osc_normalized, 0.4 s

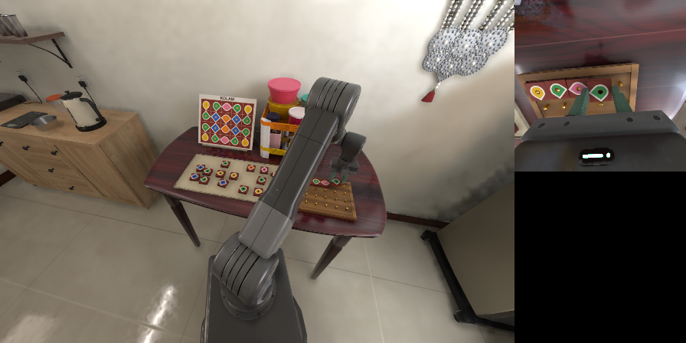R 464 -465 63, 0 0 -100, -33 -94 0, 43. Base. Camera -88 -12 733, 70 -8 -71, -11 -99 0

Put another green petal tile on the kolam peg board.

[0.003, 0.008, -0.001, 0.000, 0.000, 0.000, 0.36, 0.000, 0.000, 0.000]
